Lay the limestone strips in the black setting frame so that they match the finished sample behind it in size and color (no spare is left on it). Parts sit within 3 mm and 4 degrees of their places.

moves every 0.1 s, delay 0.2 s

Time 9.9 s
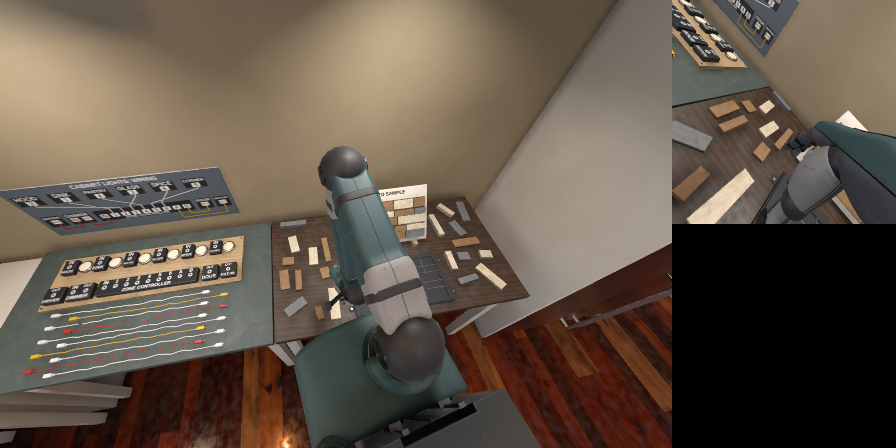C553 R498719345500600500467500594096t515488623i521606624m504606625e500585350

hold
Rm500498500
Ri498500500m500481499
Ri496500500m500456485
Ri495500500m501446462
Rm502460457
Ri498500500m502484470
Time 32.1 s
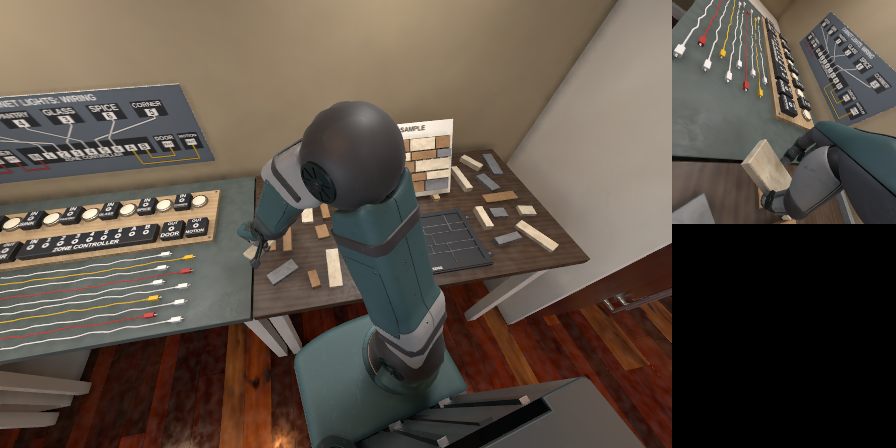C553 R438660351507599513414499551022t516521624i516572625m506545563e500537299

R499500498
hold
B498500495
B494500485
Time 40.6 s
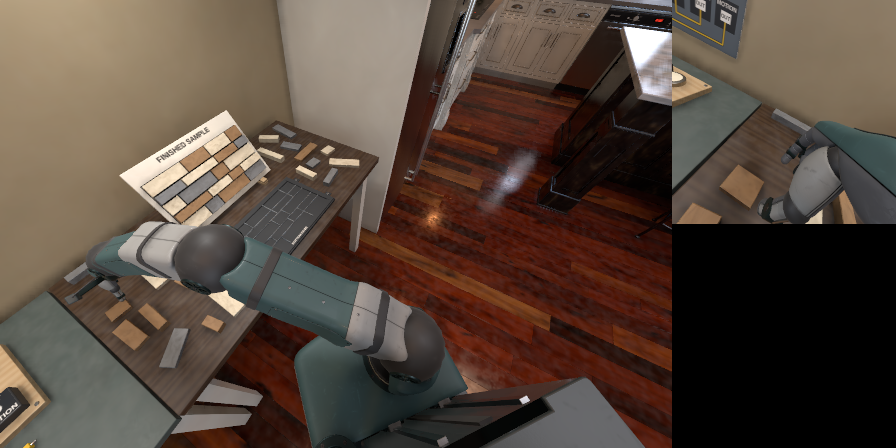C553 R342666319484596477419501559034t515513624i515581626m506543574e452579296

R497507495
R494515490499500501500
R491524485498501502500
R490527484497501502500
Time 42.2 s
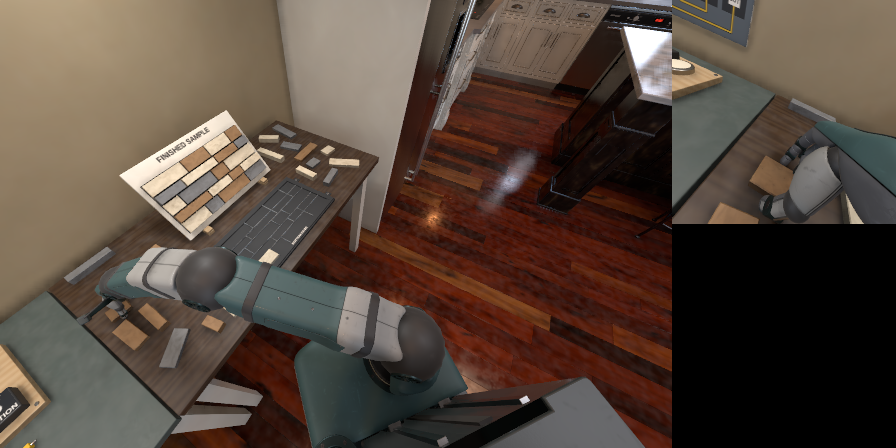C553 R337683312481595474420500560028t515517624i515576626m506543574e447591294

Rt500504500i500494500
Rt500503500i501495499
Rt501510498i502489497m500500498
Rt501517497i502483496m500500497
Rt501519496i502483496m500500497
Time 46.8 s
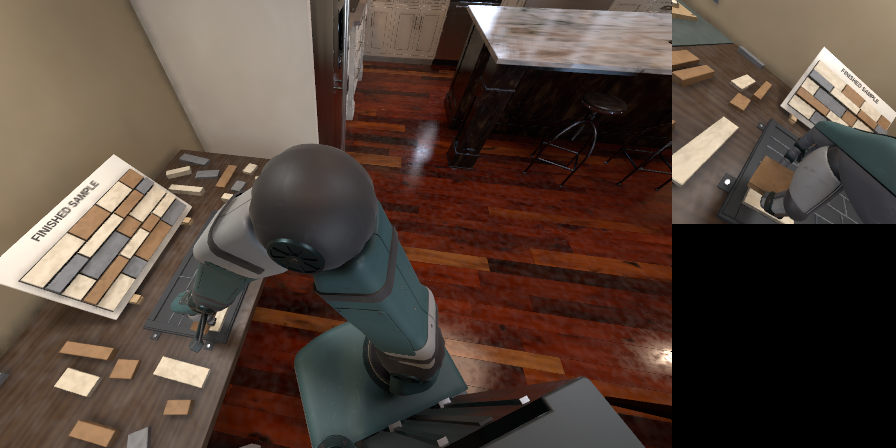C553 R412660298498600495405500531023t515520624i515571625m507544563e492537283

B503500493
R500500499 B508500500
B517500500
B526500496
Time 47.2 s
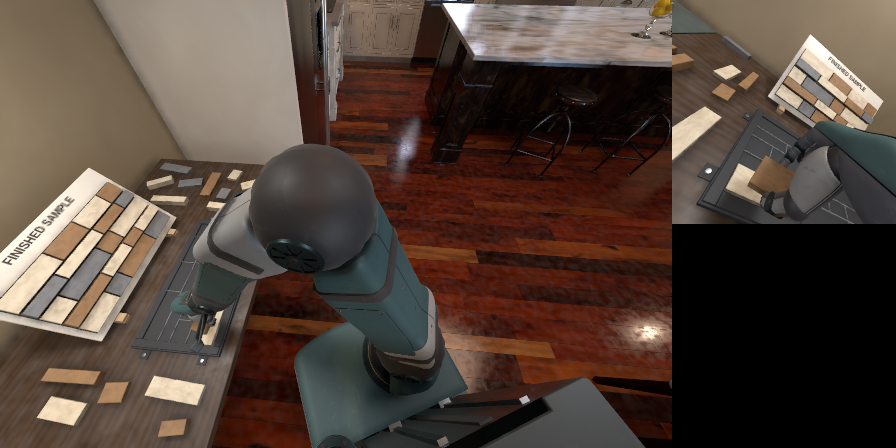C553 R412660298498600495405500531023t515520624i515571625m507544563e492537284

B534500492
B542499490
B549499491
B556499492
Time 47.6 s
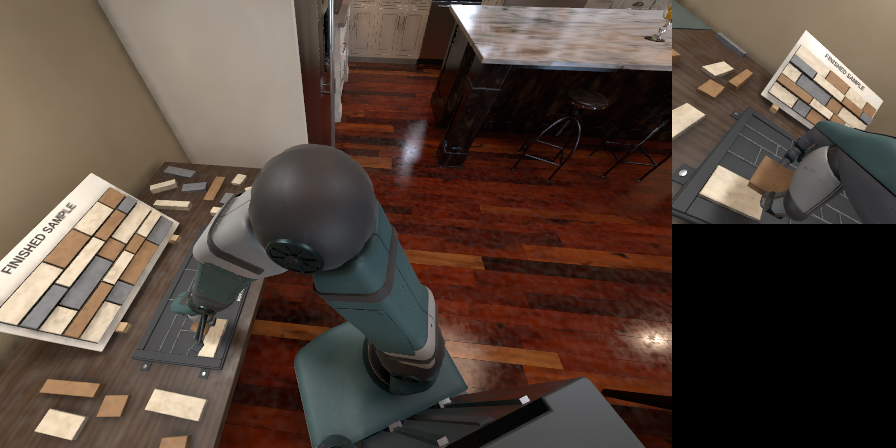C553 R412660298498600495405500530023t515520624i515571625m507544563e493537282

B561499493
B566498493
B570498494
B572498497
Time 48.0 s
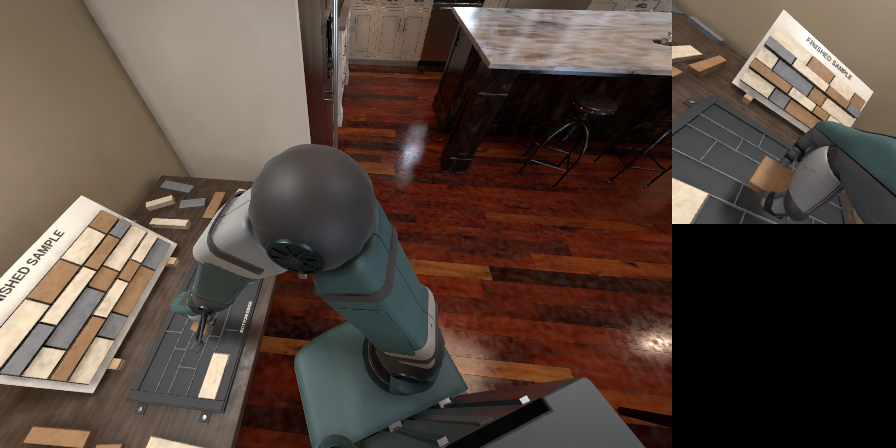C553 R412660298498600495405500530023t515520624i515571625m507544563e493537280

B573498498
B573498499
B571498501
B569499502
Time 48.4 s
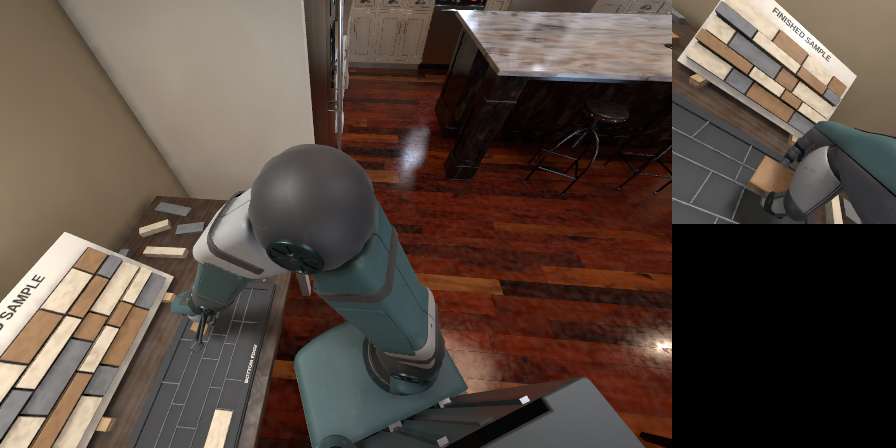C553 R412660298498600495405500530023t515520624i515571625m507544563e493537280

B564499502
B559499502
B554499502
B548499502
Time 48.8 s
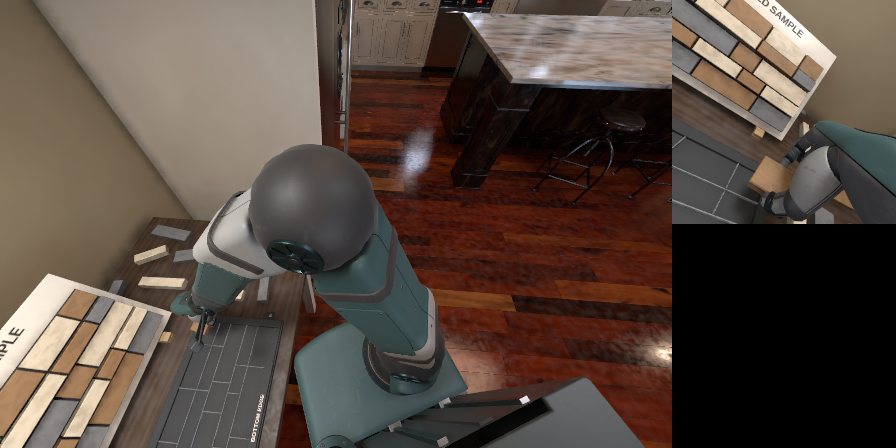C553 R412660298498600495405500530023t515520624i515571625m507544563e493537280

B540499502
B531499502
B522499502
B513499502
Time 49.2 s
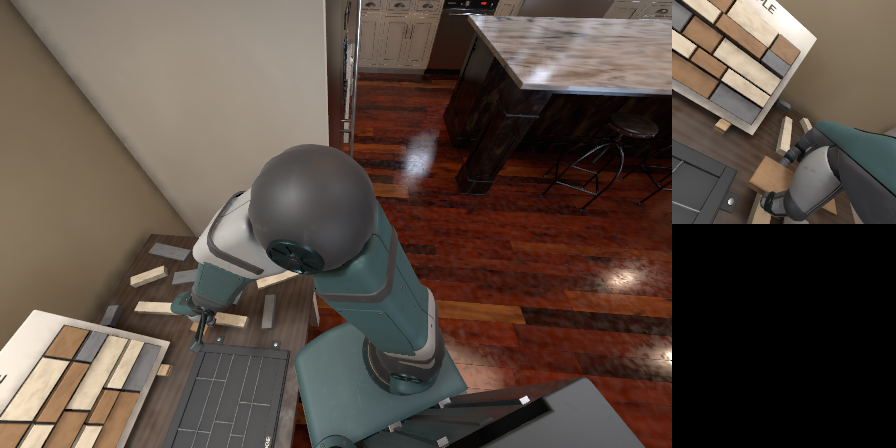C553 R412660298498600495405500531023t515520624i515571625m507544563e493537281

hold
hold
hold
hold
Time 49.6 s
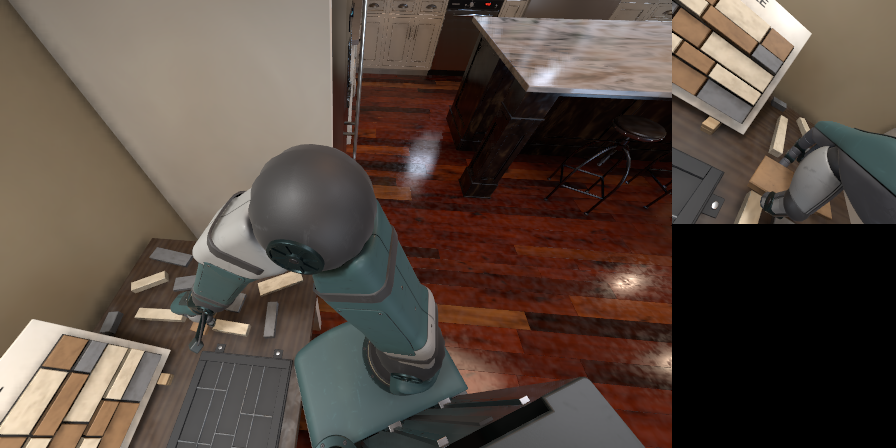C553 R412660298498600495405500530023t515520624i515571625m507544563e492537283

R502502488500497500500 B500500500
R505504473500494500500
R507506459500491500500
R508509450499489500500
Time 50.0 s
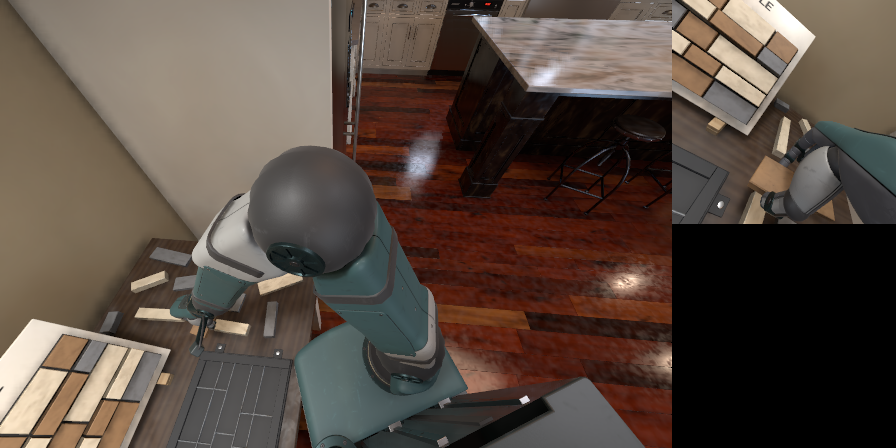C553 R413661294499600495404500528023t515520624i515571625m507544563e492537283

R508515451499489500500
R507521458499490500500
R504525472499494500500
R502524485499497500500
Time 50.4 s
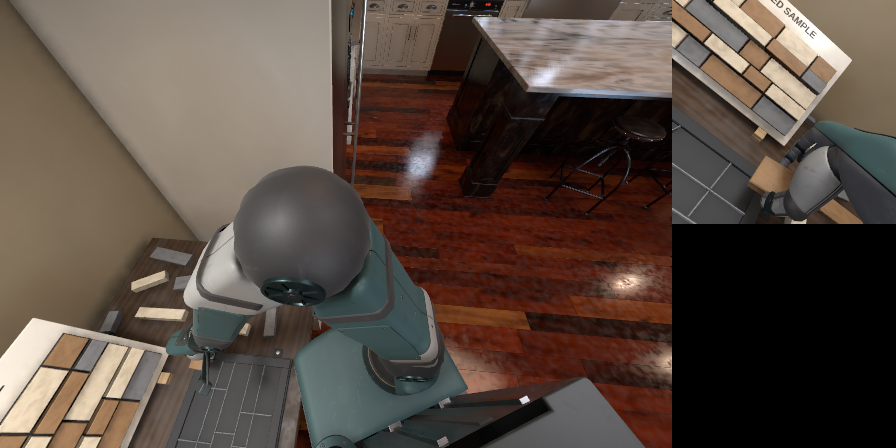C553 R416666277499600494401500513023t516520624i515571625m507544563e490537278

R501515494
hold
R500500499
hold
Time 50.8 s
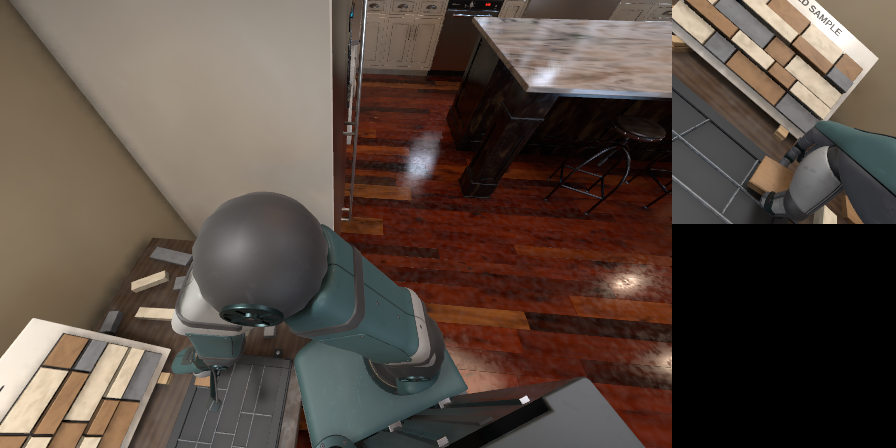C553 R417674271500600494400500509023t516520624i515571625m507544563e483541275

hold
R499504499500499500500
R498508499501499501500
R498509500
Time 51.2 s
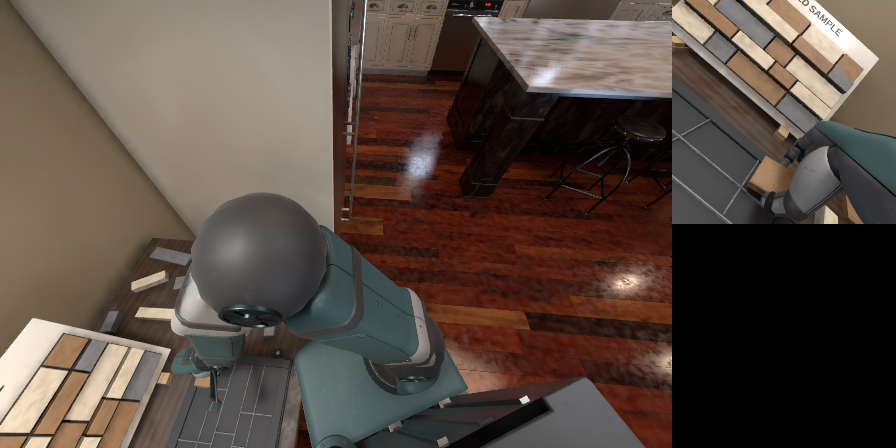C553 R417674271500600494400500509023t516520624i515571625m507544563e482541275

R500507500
R501506500500500500500
R501505500t501515497i502487497
R500503500t500505499i500495499
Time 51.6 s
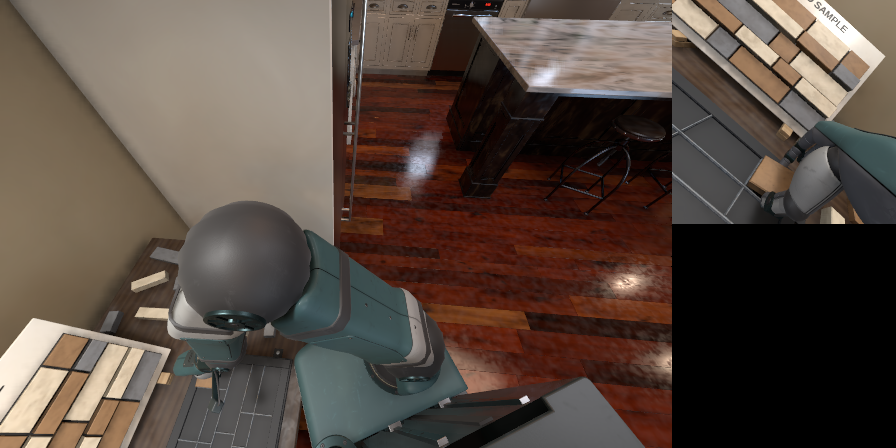C553 R416678271499600494400499508023t516520624i515571625m507544563e479544275

Rt500499500i500501500
Rt500497500i500503500
Rt500495500i500505500
Rt500494500i500508500m500499505
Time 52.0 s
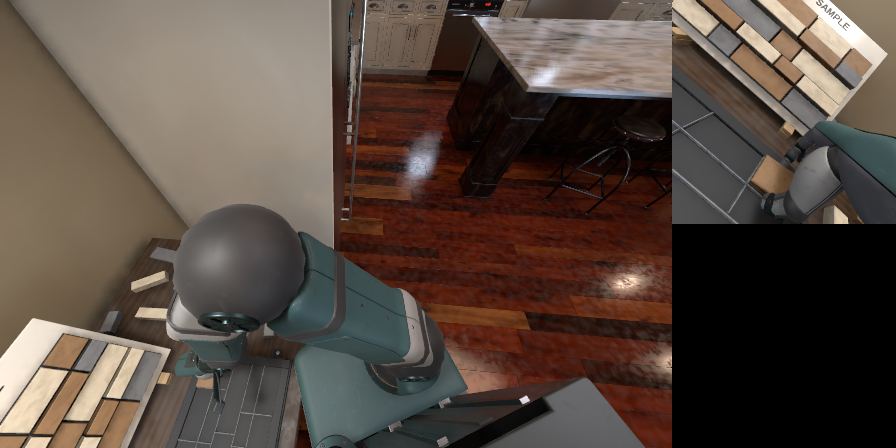C553 R416679271499600494400500508025t515518624i515572625m507544563e478544275

Rt500498500i500505500m500500506
Rm500500506
Rm500500506
Rm500500505
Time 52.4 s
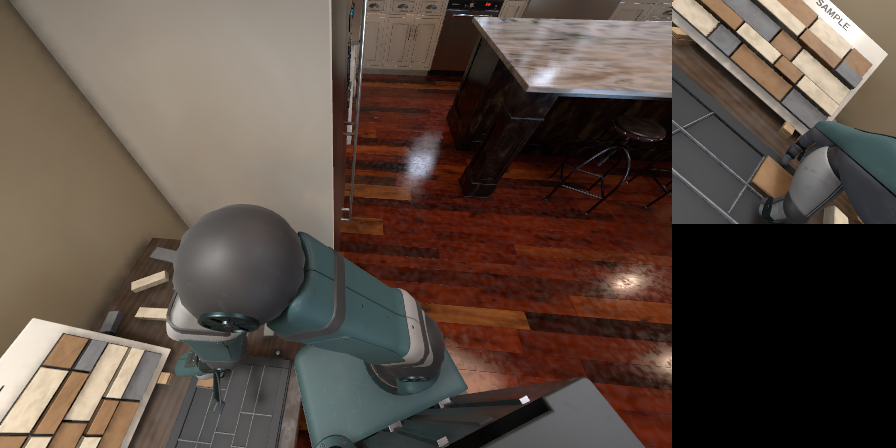C553 R416679271499600494400500508033t515513624i515579625m507544568e478544275

hold
Rm500500502
hold
R500498500
R500491500
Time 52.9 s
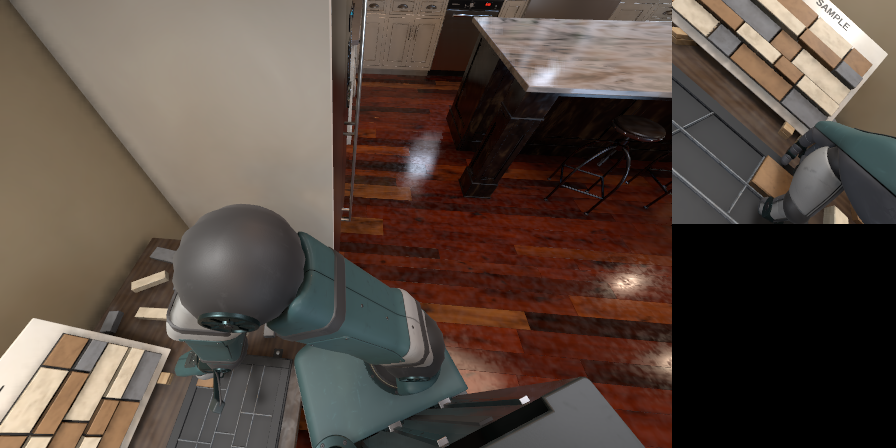C553 R416679271499600494400500508032t515514624i515579625m507544574e478544275

R500481501t500494500i500506500
R498472504500501500500t500482500i500518500
R495468510499503500500t500481500i500518500
R487475523499508500500i500512500
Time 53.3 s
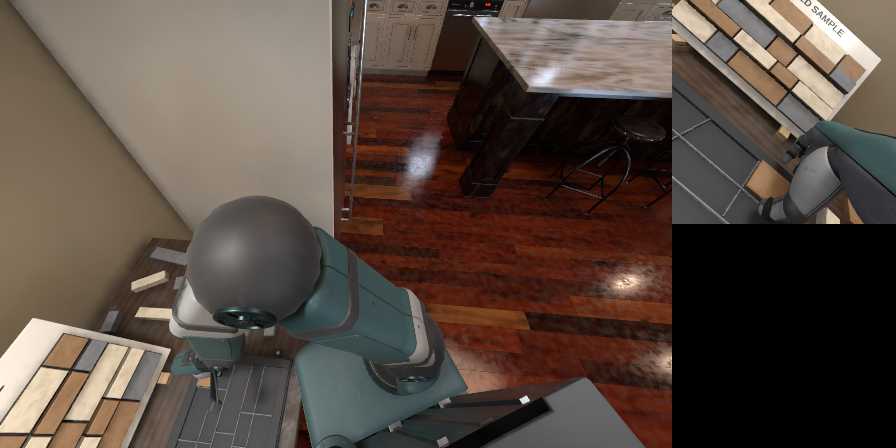C553 R416673271499600494400500508038t515511624i515583626m507544574e481542275

R481485536498512500500
R476494544497514500500
R475498548497515501500
R475500550497515501500
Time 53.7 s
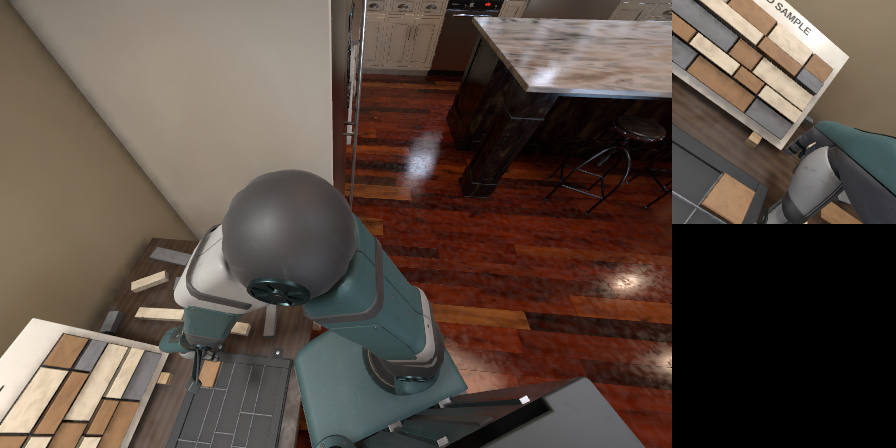C553 R410664282498600492402500521063t515494624i515600626m507544574e488538278

R475500551497514501500
R475500551498513502500
R475500551498513502500
R475501551497513502500
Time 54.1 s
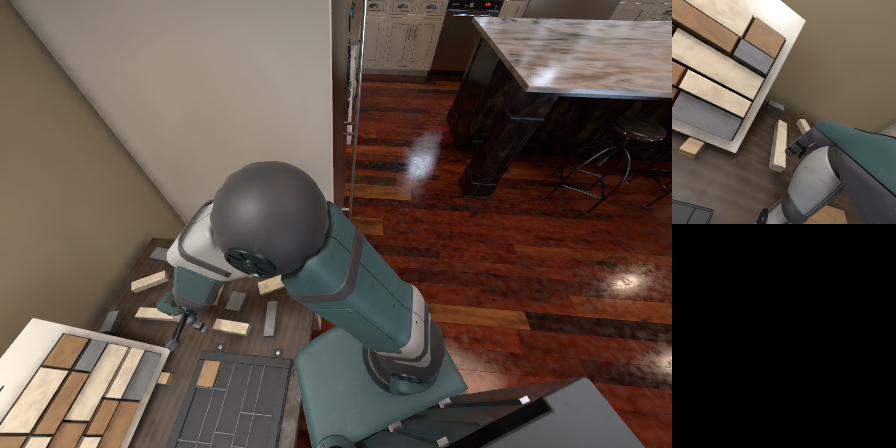C553 R399664301495599488409501541063t515494624i515599626m507544574e482542285

R475500551497513503500
R475500550498512503500
R476500550498511503500
R476500550498511503500
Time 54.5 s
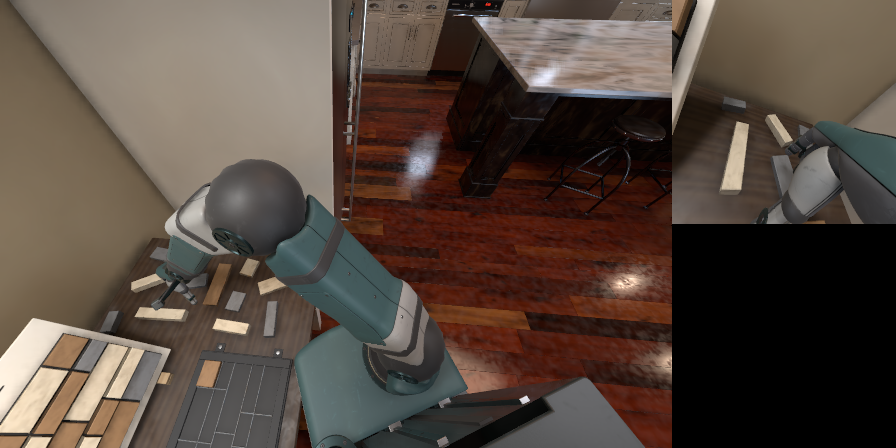C553 R388664321490598485418500557063t515494624i515599626m507544574e476548293

R476500549498511503500
R475500549498510503500
R476501549498510503500
R477501548498509503500
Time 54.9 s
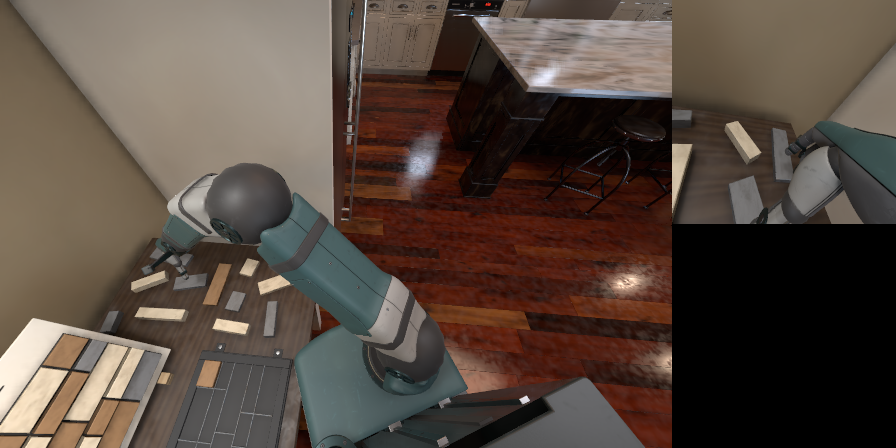C553 R377664341484597483428500569063t515494624i515599626m507544574e471556302

R479501543498508503500
R485504531499506503500
R491507517500503502500
R497505508
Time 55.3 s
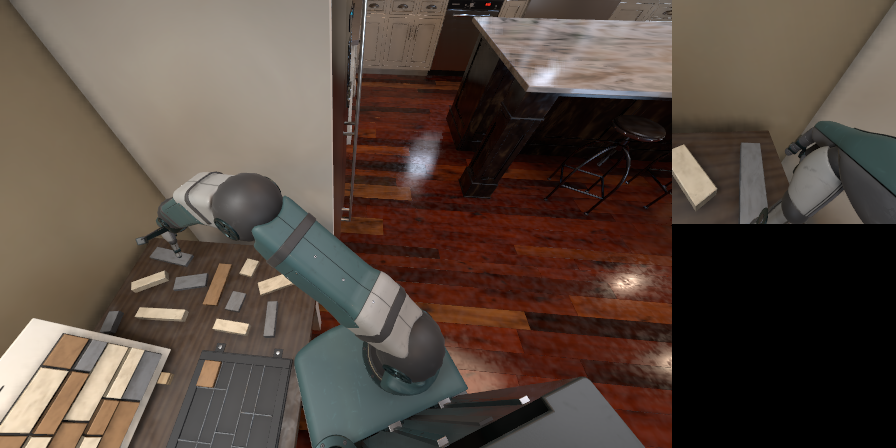C553 R367665359479596482437501577063t515494624i515599626m507544574e465567310

R500502503500501501500
hold
hold
R494508496500499501500
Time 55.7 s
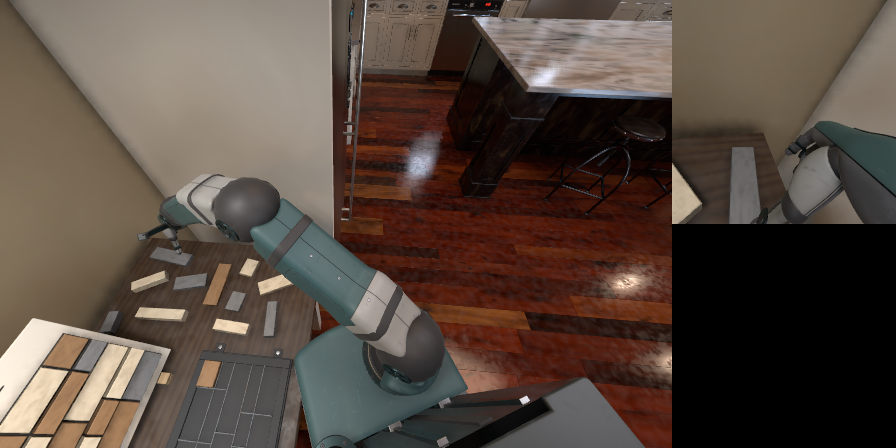C553 R366666362477596482439500579063t515494624i515599626m507544574e463572313

R487518492
R483526490499499501500
R482527489499499501500
R488523492
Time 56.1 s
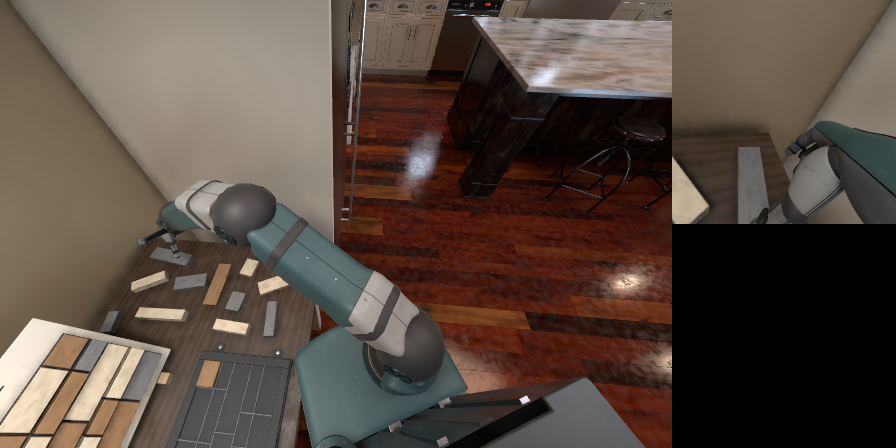C553 R362671360476595481438500578063t515494624i515599626m507544574e462575313

R494519496500499501500
R498514499501498500500
R499510499502496498500
R499504499505492495500
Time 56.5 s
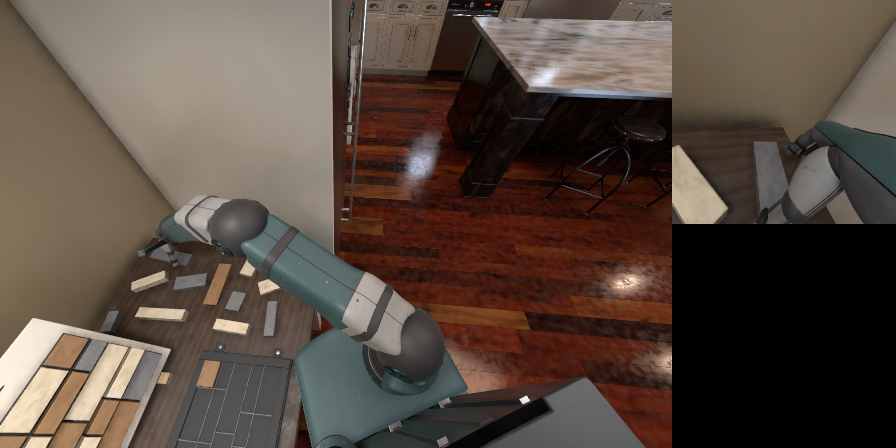C553 R358681358476595480437500577063t515494624i515599626m507544574e457583313

R499502499507488493500
R498500499508486492500
R498499499509485492500
R498499498509485493500i501500500
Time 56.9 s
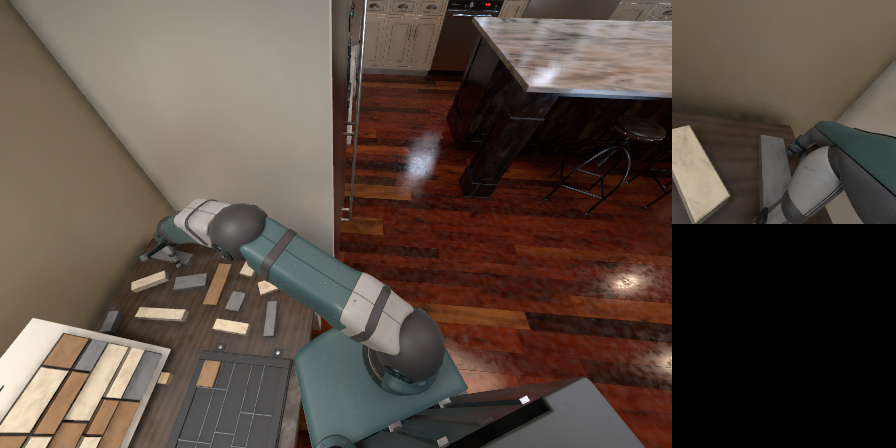C553 R358683357486598485427500568063t516494624i514599626m507544574e456586313

R499499498509485494500
R499500498510485494500t499501500
R499500498510484495500
R499500497510485495500
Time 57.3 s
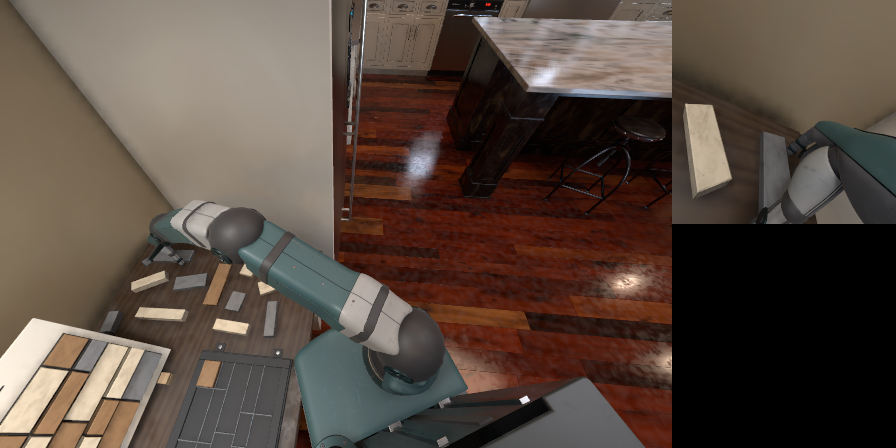C553 R358682357498600497414500551063t516494624i515600626m507544574e455588312

R499499497510485496500
R499500498511485497500
R500500498511485497500
R500500497511485497500
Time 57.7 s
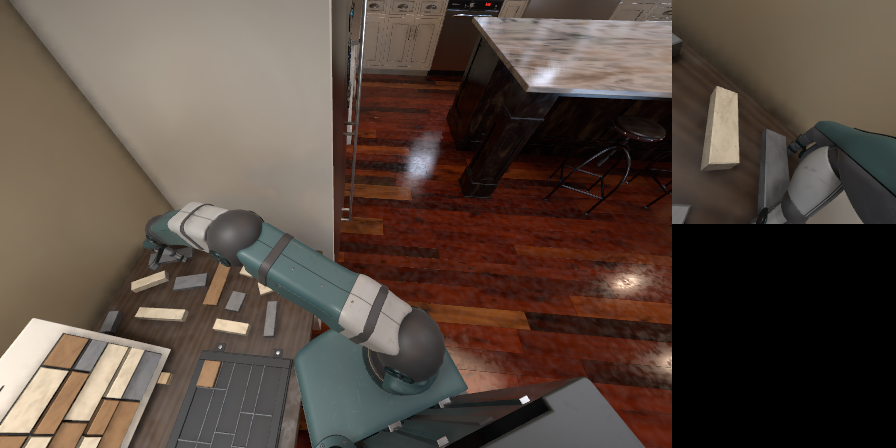C553 R357682357503599512405499530062t515494624i515600625m507544574e454589311

R500500497511485498500
R501501497510488499500i501499500
R501501498507491499500
R500500499500500500500
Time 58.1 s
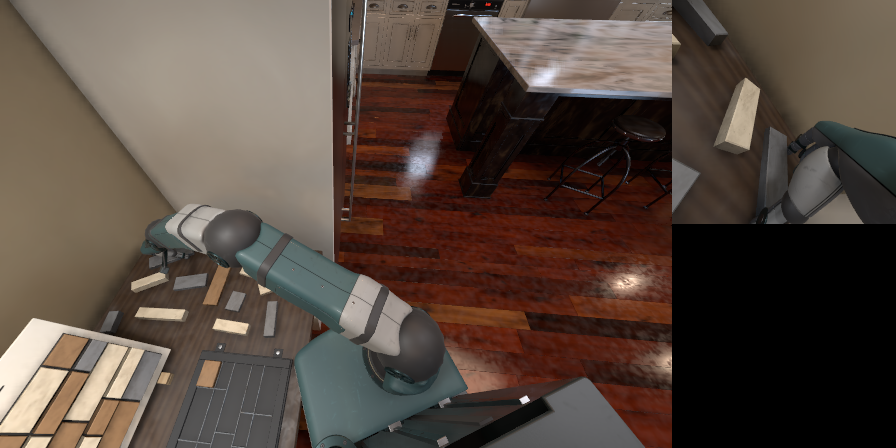C553 R357682357502596528400500509062t515494624i515600625m507544574e454587310

R499499501493508501500i500499500
R499499502489513501500
R500500502488515501500i499500500
R500500502489515502500
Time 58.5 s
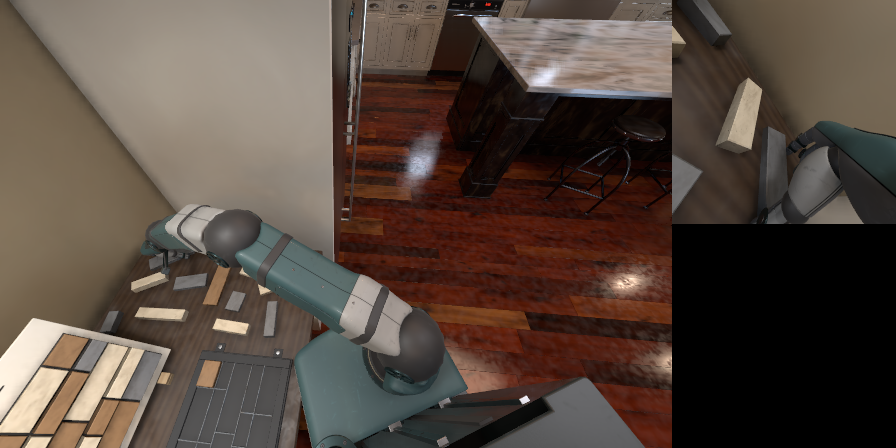C553 R357682357503597526401499512062t515494624i516599625m507544574e454587310

R500499503489515503500i500501500
R501499503490515504500
R501500502490516505500
R501500502490516505500
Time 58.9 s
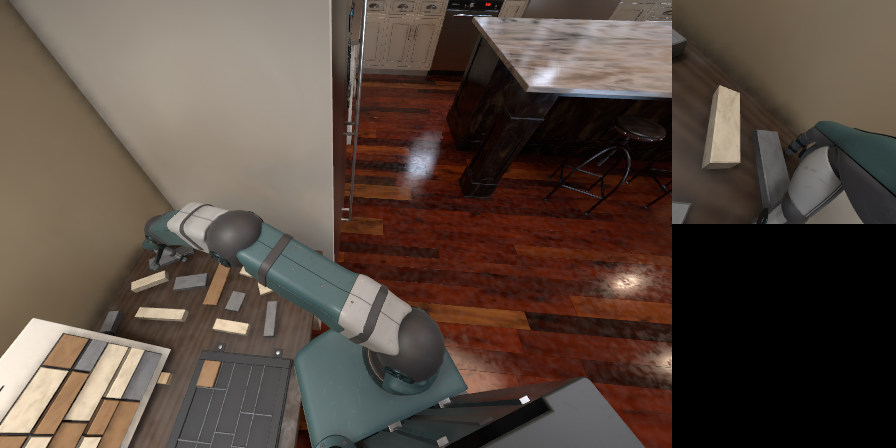C553 R357682357503600509406500533062t515494624i515600625m507544574e454589311

R502500502490515505500t500507500i500493500
R502500502491515506500t500513500i500487500
R502500502491515507500t500512500i500489500
R502500502491515507500t500511500i500489500
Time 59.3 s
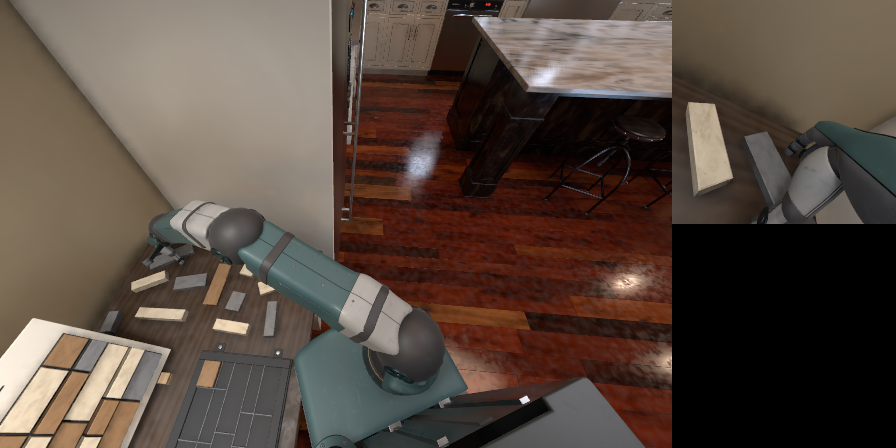C553 R358683357496600494416500554055t515499624i515595626m507544574e455588312

R502500501491515507500t500501500i500499500m500500499
R502500501492514508500t500504500i500497500m499500500
R502500501492514509500t500504500i500496500
R503501501492514510500t500504500
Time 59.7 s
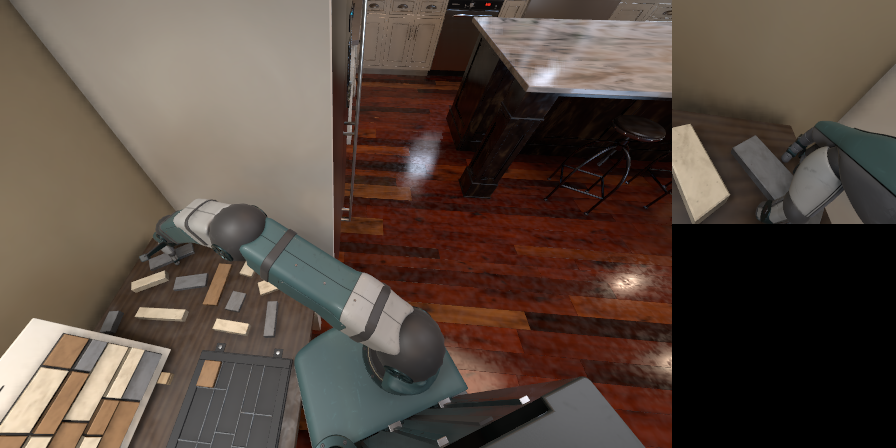C553 R358683357483597483430500571040t515509624i515585626m506544574e456587313

R503501501492514510500t501500500i500499500
R503501501493512510500t500501500i500499500m501500499
R502501500495509509500t500499500i500499500m501500500
R501500500497505505500t499500500m500500499
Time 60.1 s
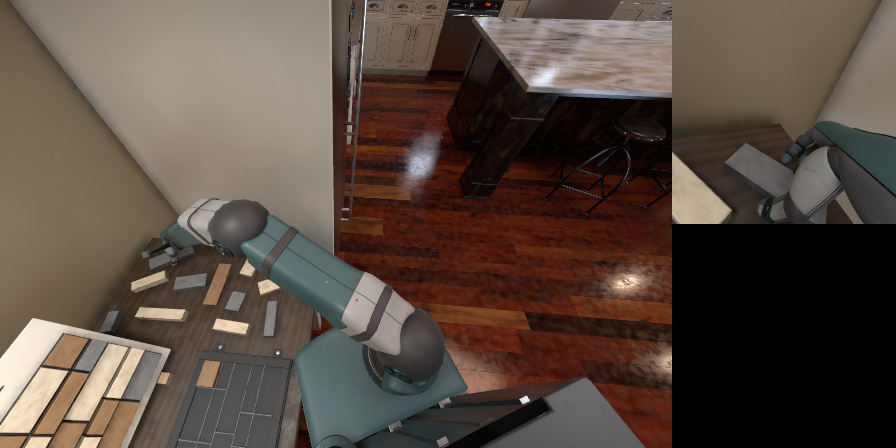C553 R358683358466591478446500584035t515512624i515581626m506544574e457584313

R501500500499502502500t500500499m500500501
Rt500502500i500499500m500500499
Rm500500501
Rt500505501i500495500
